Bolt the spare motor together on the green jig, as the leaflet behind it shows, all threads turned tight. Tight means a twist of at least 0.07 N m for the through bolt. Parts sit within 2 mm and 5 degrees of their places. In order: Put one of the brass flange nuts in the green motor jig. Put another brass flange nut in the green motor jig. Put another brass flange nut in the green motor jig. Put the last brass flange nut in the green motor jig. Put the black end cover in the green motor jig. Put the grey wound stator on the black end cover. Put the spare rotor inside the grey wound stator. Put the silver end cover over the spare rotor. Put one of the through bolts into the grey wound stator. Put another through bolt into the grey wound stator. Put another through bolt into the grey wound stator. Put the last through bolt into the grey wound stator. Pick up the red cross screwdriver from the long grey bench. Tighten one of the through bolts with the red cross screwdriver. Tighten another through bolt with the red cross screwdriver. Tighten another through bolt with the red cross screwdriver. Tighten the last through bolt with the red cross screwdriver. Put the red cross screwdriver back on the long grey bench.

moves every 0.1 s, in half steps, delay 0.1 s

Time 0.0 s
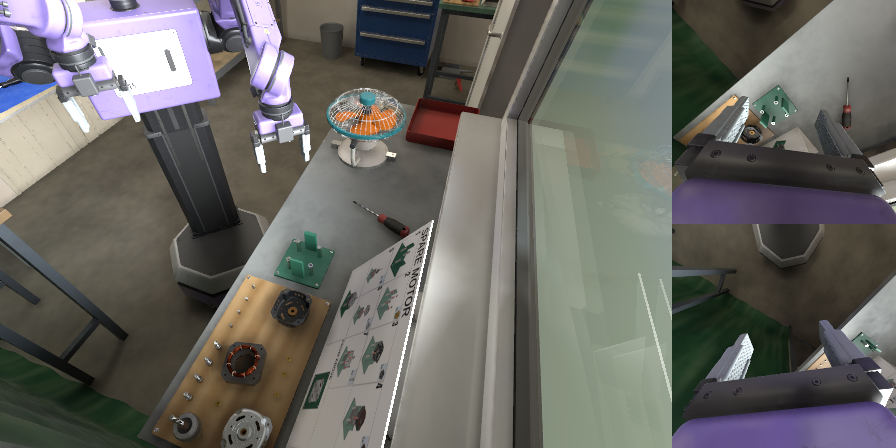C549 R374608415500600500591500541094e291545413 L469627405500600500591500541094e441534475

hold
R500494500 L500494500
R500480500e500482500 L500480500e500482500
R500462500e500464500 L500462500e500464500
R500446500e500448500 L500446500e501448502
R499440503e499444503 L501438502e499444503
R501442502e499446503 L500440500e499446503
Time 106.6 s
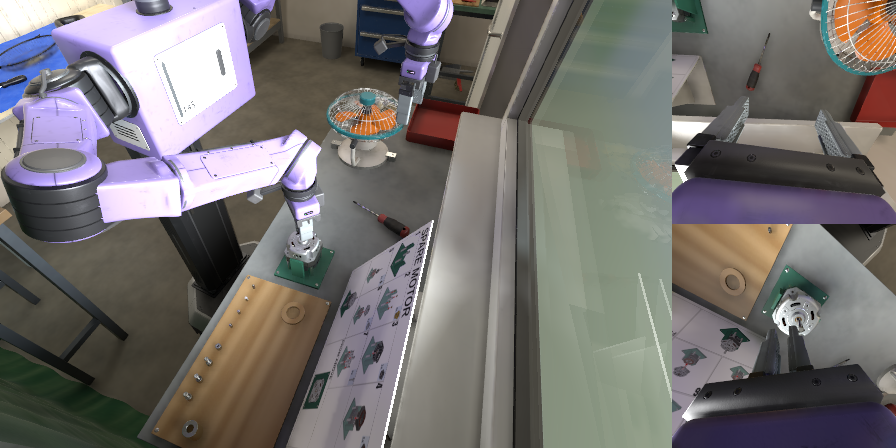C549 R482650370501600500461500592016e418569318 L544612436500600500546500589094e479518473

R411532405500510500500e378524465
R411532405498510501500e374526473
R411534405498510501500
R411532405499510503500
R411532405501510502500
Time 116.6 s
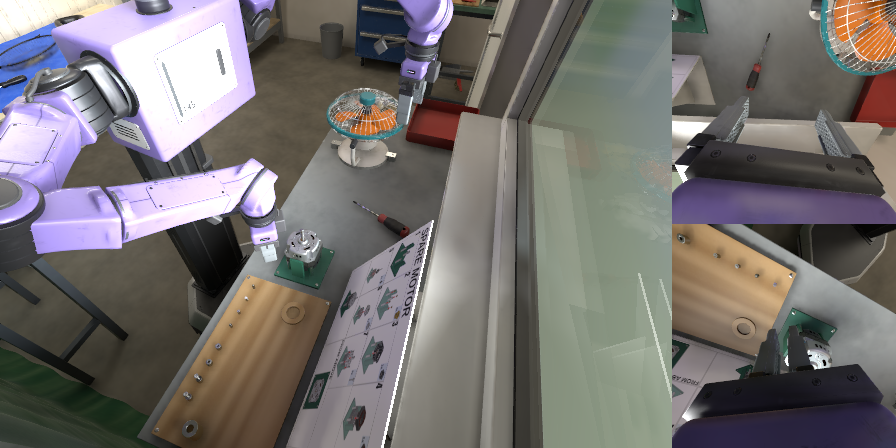C549 R461659360500600500475500597016e402573312 L544612436500600500546500589094e479518473

R450514425501546502500
R450512425499546503500
R450514425498546501500
R451512422498544501500
R449514423500544500500
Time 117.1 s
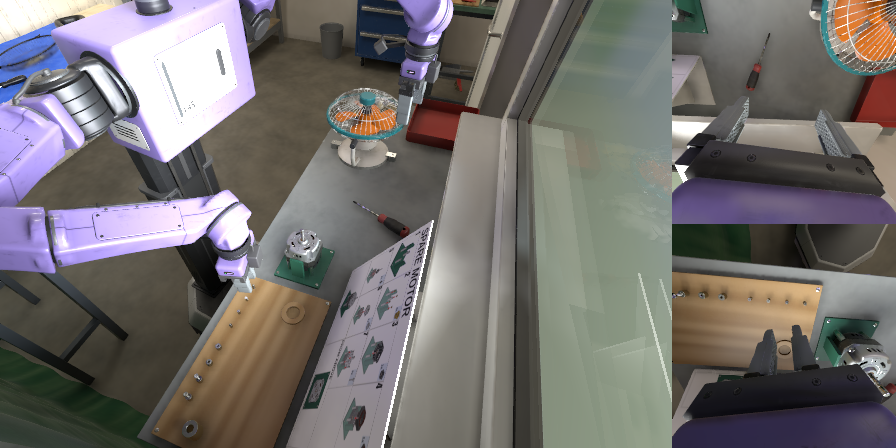C549 R450662343500600500511500599024e382576310 L544612436500600500546500589094e479519473

R449514423500544500500
R450514425500546500500
R452512424498546501500
R451514422498546501500
R449514423498544501500
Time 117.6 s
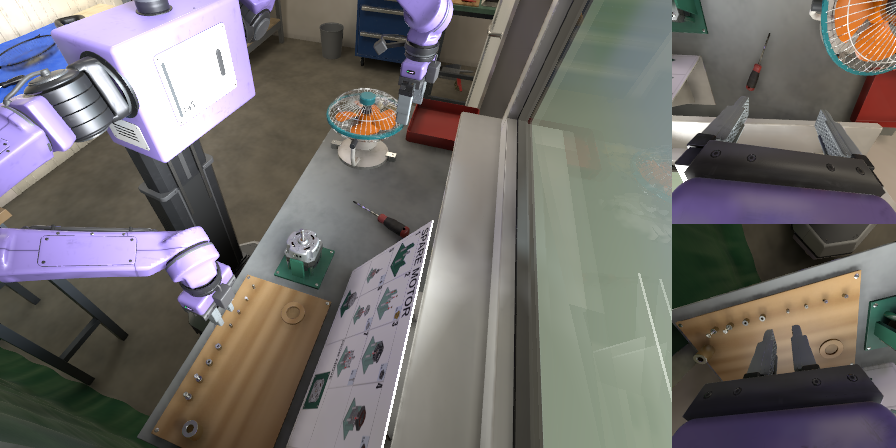C549 R440665326500600500543500590024e364579313 L544612436500600500546500589094e479519473

R449514423500546500500
R450516425500544500500
R453522426500544500500
R462532439498536501500
R474540461499524503500
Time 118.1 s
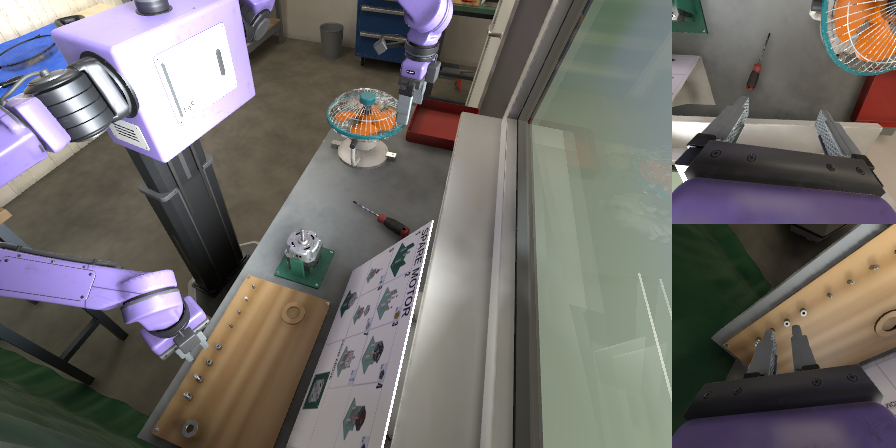C549 R429669309501600500571499571024e352583318 L544612436500600500546500589094e479519473

R489538483
hold
R500508500
R500500500499500498500
hold
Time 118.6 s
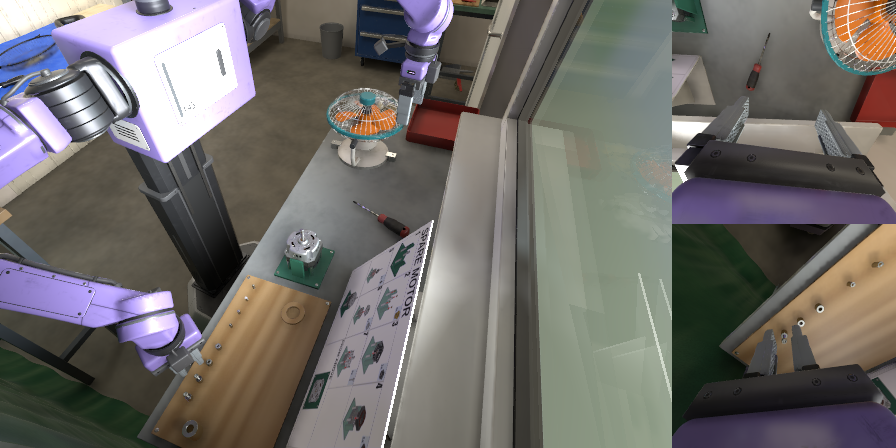C549 R427675306499600500576501565024e353583317 L544612436500600500546500589094e479519473

hold
R500500500
hold
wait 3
R507504491500500500494
R516510479
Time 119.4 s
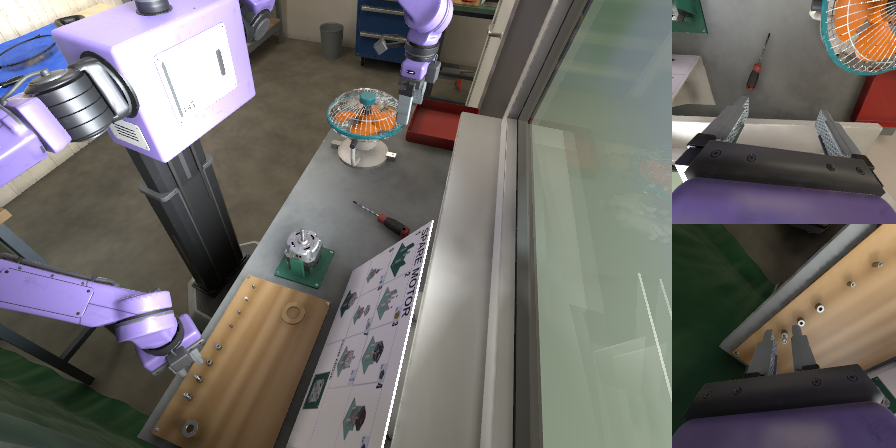C549 R427675306500600500576500565024e352583317 L544612436500600500546500589094e479519473

R522518468
R525522465
R518524474
R510522486
hold
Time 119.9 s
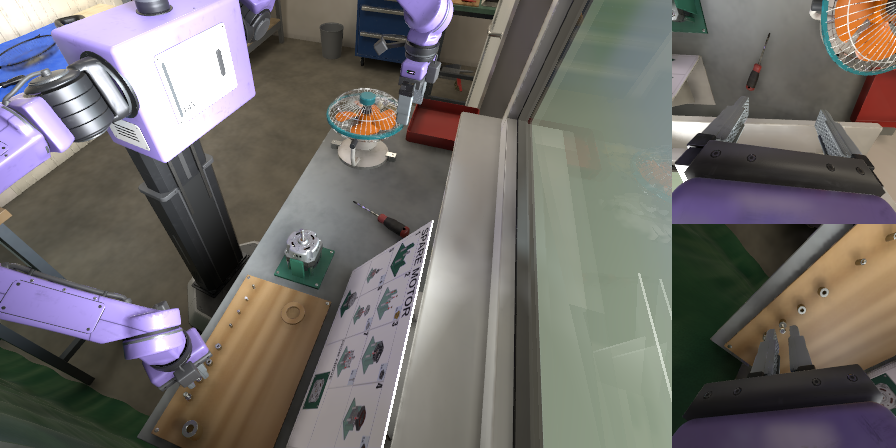C549 R431678301500600500576500565018e360581314 L544612436500600500546500589094e479519473

R500506500500500500500
hold
hold
hold
R500500500500500500482
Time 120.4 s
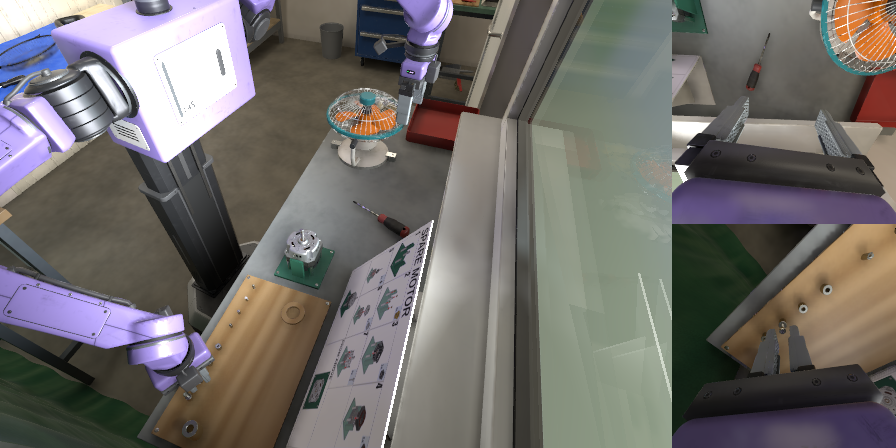C549 R431680300500600500576500565018e361581314 L544612436500600500546500589094e479519473

hold
hold
hold
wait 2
R500482500
R503462503
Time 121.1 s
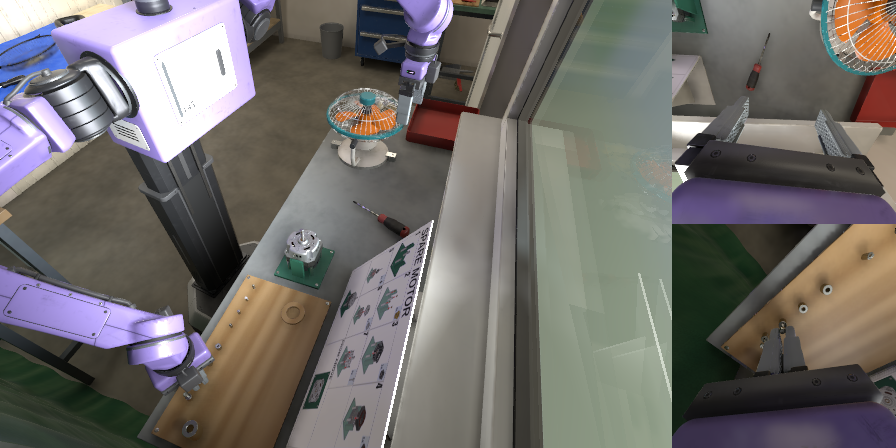C549 R431680300500600500576500565008e361581314 L544612436500600500546500589094e479519473

R513442517500502500500
R527432532500504500500
R548438559500506500500
R568450577500508500500
R577462591501510502500
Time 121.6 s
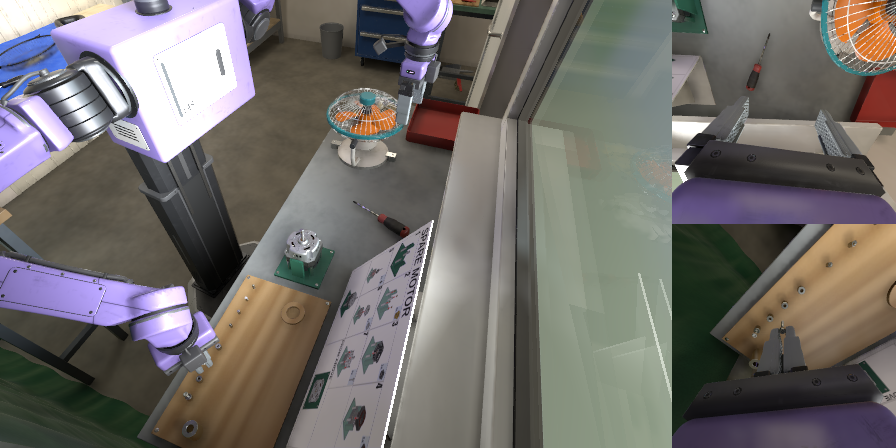C549 R437668306500600500578500563008e359581314 L544612436500600500546500589094e479519473

R582464593501512502500e577480477 Le499500498
R581466595502512499500
R579466596502510499500
R579464596502510499500
R581464595500510500500
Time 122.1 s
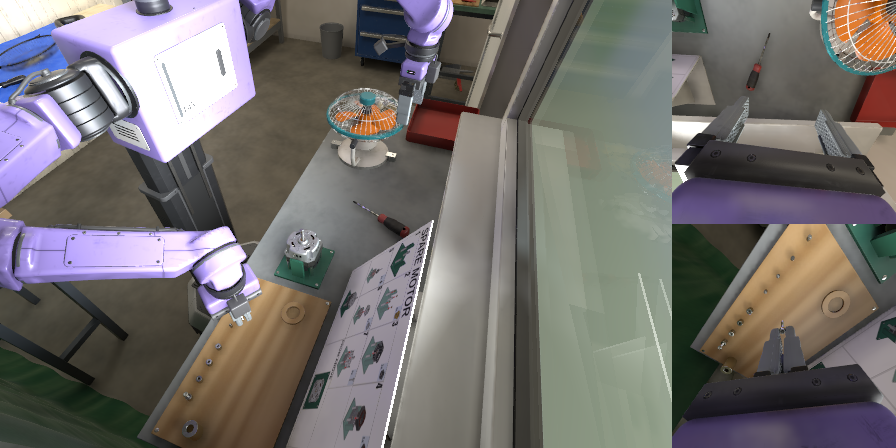C549 R454660327500600500583500556008e376576310 L544612436500600500546500589094e479519473

R581464595500512500500
R581464595499512498500e605468512
R580464594501512497500e606476520
R580466594502510499500e607474528
R580476594502510499500e607478534
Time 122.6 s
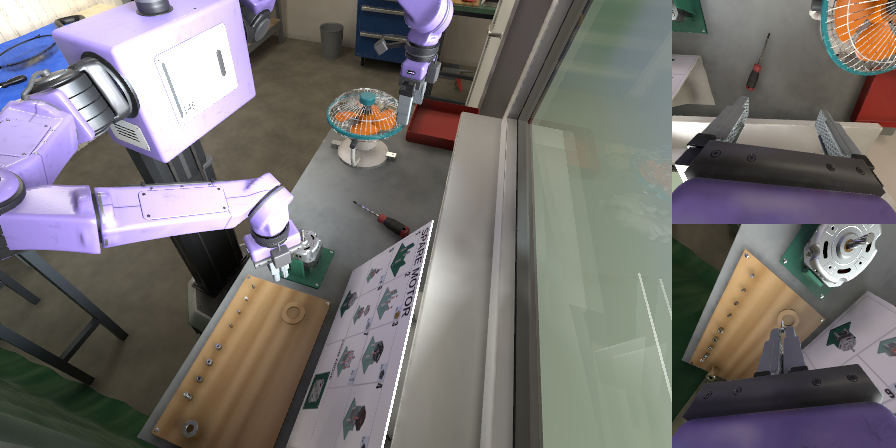C549 R472652348500600499587501549008e399569312 L544612436500600500546500589094e479519473

R577492591502510499500e609486544
R560528574500508500500e586510536
R539562547
R519570523501502497500
R506556504
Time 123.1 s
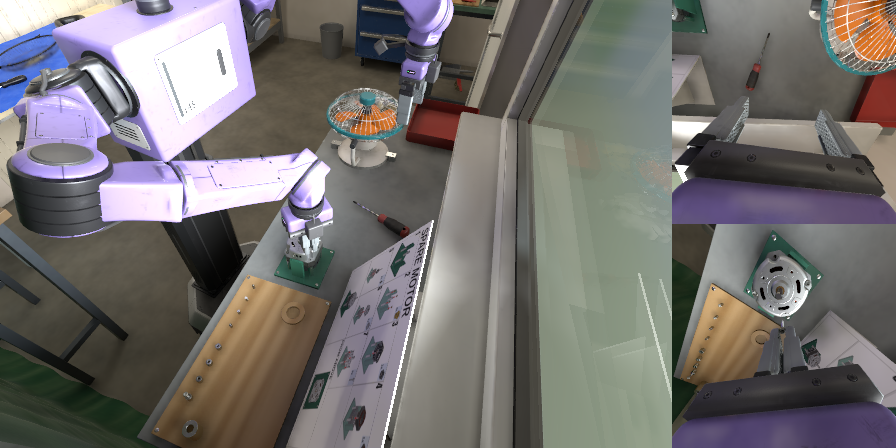C549 R485656364499600500590501544008e421568320 L544612436500600500546500589094e479519473

R499532498
hold
hold
hold
hold
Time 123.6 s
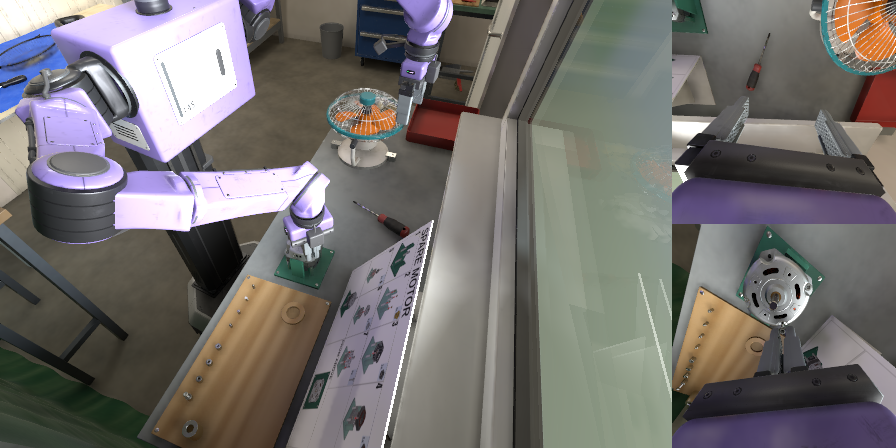C549 R485662364500600500590500544008e423571321 L544612436500600500546500589094e479518473

hold
hold
hold
hold
R500504500
R500510500
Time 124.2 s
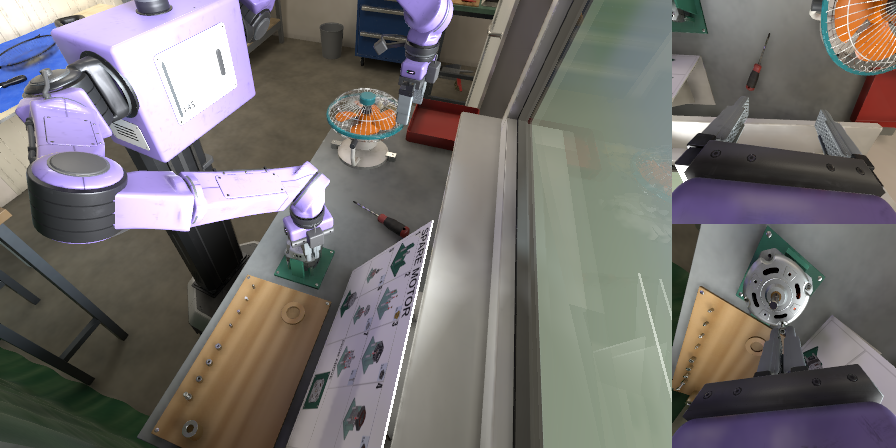C549 R485662364500600500590500544008e423571321 L544612436500600500546500589094e479519473

R500512500
R500510500
R500506500
hold
hold
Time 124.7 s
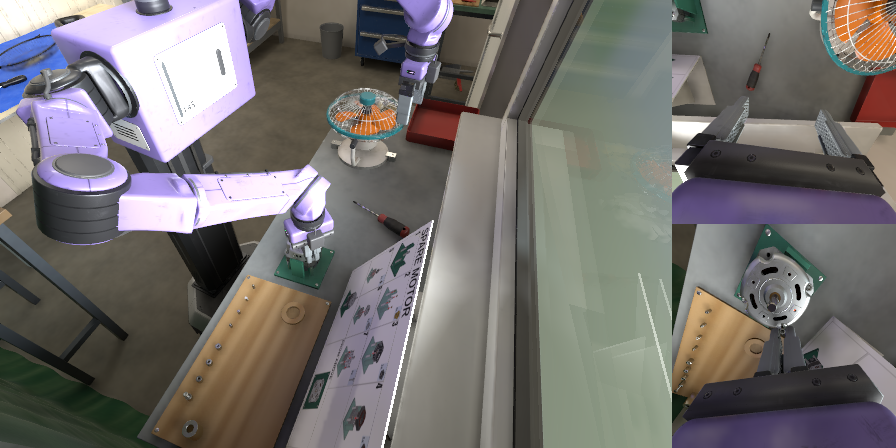C549 R485664364500600500590500544008e423572321 L544612436500600500546500589094e479518473

hold
R500512500
R500522500
R500528500
R500524500e505516502
R500518500e505516502
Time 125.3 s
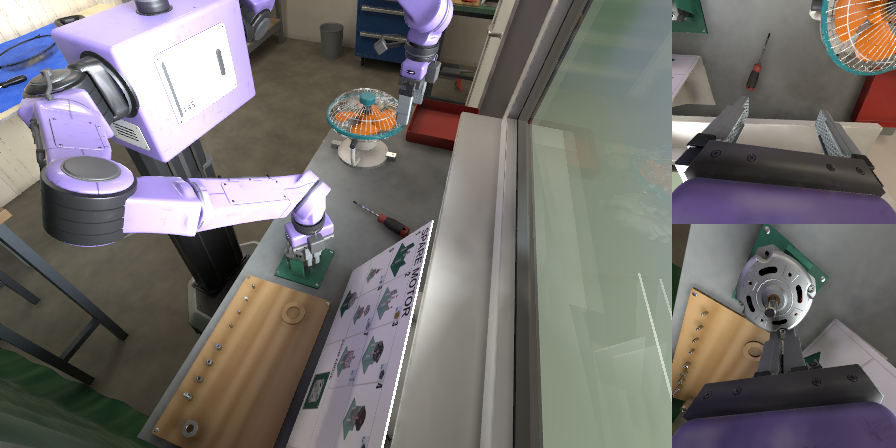C549 R485667364500600500590500543008e424573322 L544612436500600500546500589094e479518473

R498514501e503512501
R500508500e503508501
hold
hold
hold
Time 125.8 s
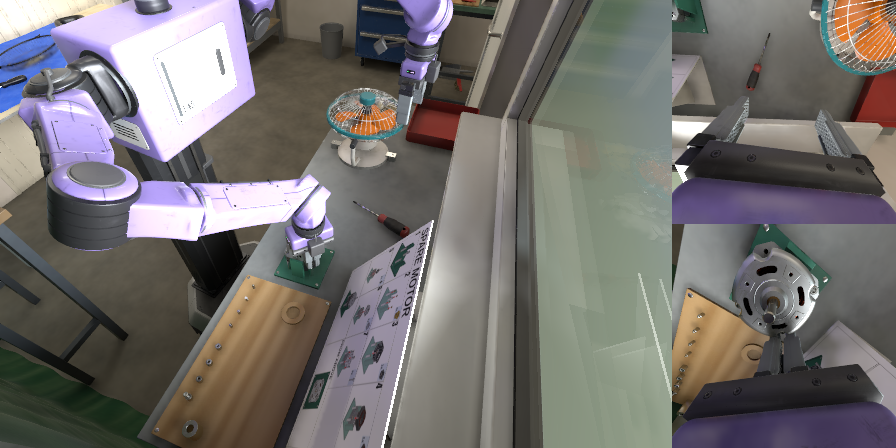C549 R485670364500600500590500544008e425575322 L544612436500600500546500589094e479518473

hold
R500502500500500500510
R500502500500500500508
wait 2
R498500501
hold
R499490498
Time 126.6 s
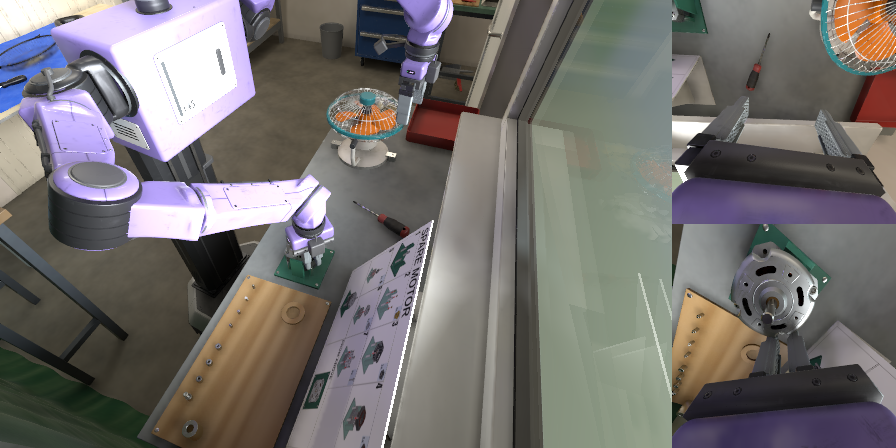C549 R486670364500600500590500544015e425575322 L544612436500600500546500589094e479518473

R500472496
R493448488
R479432474e458464480
R456442452e432472468
R432472427e405490457
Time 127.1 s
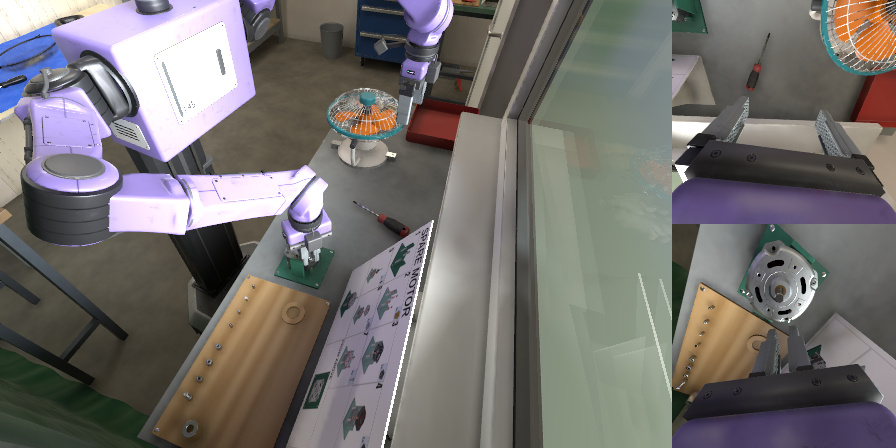C549 R484661361500600500590500544016e422571320 L544612436500600500546500589094e479518473

R415500410e389504456
R407514401e379512462
R407518401501502502508e378520471
R407518402e375526481
R407516402498500501500
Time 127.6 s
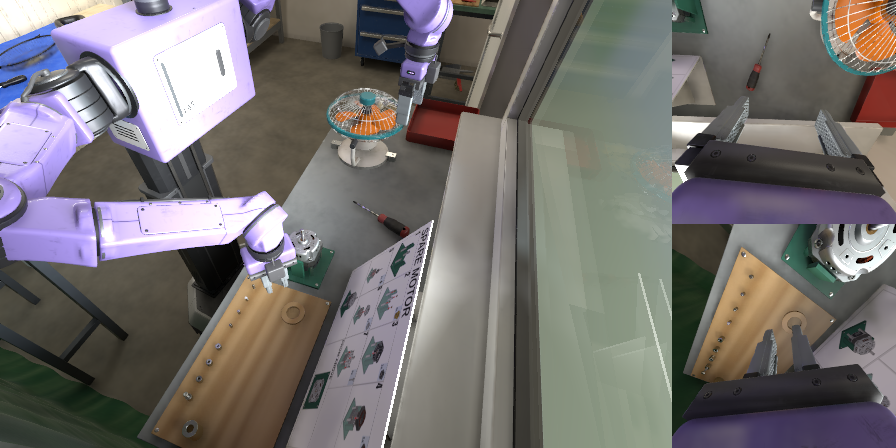C549 R466661341500600501590499543024e398571311 L544612436500600500546500589094e479519473

R405518401
R405516401
R405518401
R405518401
R407516401
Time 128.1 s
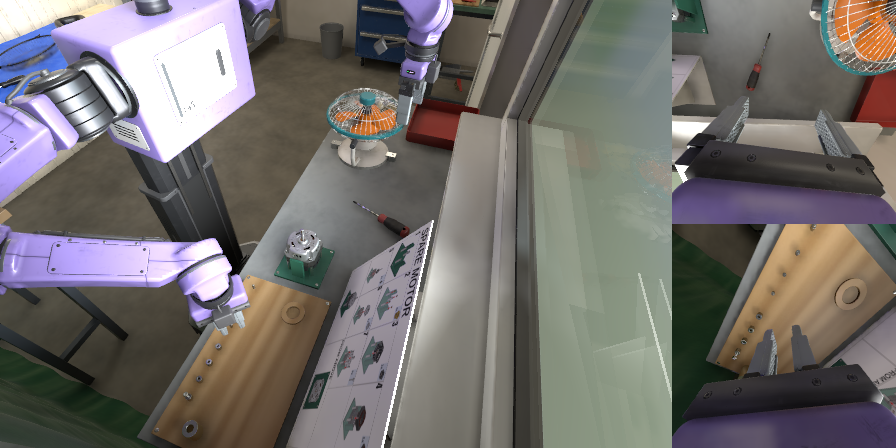C549 R447665322501600500590499543024e370577311 L544612436500600500546500589094e479519473

R407520402
R413526405
R428534423
R453542449
R476538475
